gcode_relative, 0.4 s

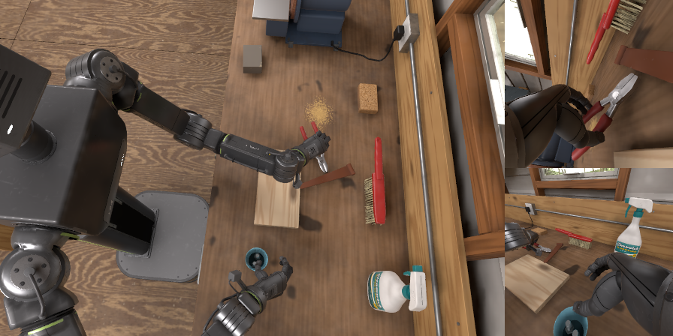R 505 -140 143, -10 61 -79, 99 16 0, 46, tips 12 10 104, 20 68 105, 5 68 105, -8 34 56, -18 33 50. L 629 254 47, 7 61 -79, -88 -34 -34, 43, tips 13 -11 104, 17 -66 106, 3 -67 105, -10 -59 102, -23 -61 92. Camera 458 -198 1020, -3 34 -94, 100 9 0

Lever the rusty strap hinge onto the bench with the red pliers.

T1 G91 G1 X0.0 Y0.0 Z0.0 A0.0 B0.0 C0.0 S46.7
T2 G91 G1 X11.0 Y-16.9 Z-1.4 A0.0 B0.0 C0.0 S27.8
